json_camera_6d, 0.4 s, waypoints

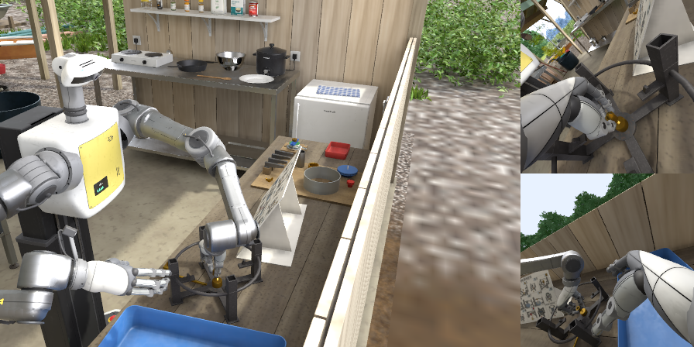R -278 231 1044, 37 10 92, 90 22 -39, 104, tips 9 -10 133, 25 112 135, 7 113 135, -11 113 131. L -136 295 1313, -4 89 45, 35 44 -83, 10, tips 16 -38 134, 26 -67 136, 6 -61 134, -11 -47 60. Base. Camera 933, 3 -89 -45
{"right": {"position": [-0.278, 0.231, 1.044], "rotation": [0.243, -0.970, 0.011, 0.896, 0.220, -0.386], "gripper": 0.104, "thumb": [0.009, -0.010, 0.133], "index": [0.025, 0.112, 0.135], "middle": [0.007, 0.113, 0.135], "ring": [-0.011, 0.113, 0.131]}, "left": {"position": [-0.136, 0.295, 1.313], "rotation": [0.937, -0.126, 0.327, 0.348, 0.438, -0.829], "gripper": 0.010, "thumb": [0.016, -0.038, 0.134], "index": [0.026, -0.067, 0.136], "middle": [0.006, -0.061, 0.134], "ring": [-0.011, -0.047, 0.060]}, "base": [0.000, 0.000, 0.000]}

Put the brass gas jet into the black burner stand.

{"right": {"position": [-0.278, 0.231, 1.043], "rotation": [0.249, -0.969, 0.005, 0.892, 0.227, -0.391], "gripper": 0.104, "thumb": [0.009, -0.010, 0.133], "index": [0.025, 0.112, 0.135], "middle": [0.007, 0.113, 0.135], "ring": [-0.011, 0.113, 0.131]}, "left": {"position": [-0.136, 0.294, 1.315], "rotation": [0.937, -0.126, 0.327, 0.348, 0.438, -0.829], "gripper": 0.000, "thumb": [0.014, -0.057, 0.128], "index": [0.023, -0.051, 0.130], "middle": [0.006, -0.057, 0.133], "ring": [-0.011, -0.047, 0.060]}, "base": [0.000, 0.000, 0.000]}
